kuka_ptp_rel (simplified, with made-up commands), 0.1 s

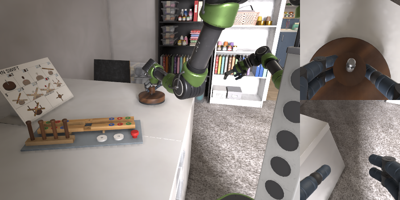R joints 31 -16 126 51 -82 63, 482 -330 146, 68 -18 -71, -26 -97 0, 59, tips 0 -39 145, 12 37 146, -12 37 146. L joints -4 18 78 45 -65 65, 718 103 80, 65 -5 -76, -10 -100 -2, 35, tips 0 26 145, 12 -25 146, -12 -26 147. Torso joints 588. Base. Camera -390 728 511, 81 -45 -37, -49 -87 -1

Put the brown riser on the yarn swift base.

R: GRIP(60.1)
L: GRIP(33.4)
L: SET_thumb({thumb_x 0.0, thumb_y 3.2, thumb_z 0.1})
L: SET_index({index_x 0.0, index_y -2.9, index_z 0.0})
L: SET_middle({middle_x 0.0, middle_y -3.9, middle_z 0.0})
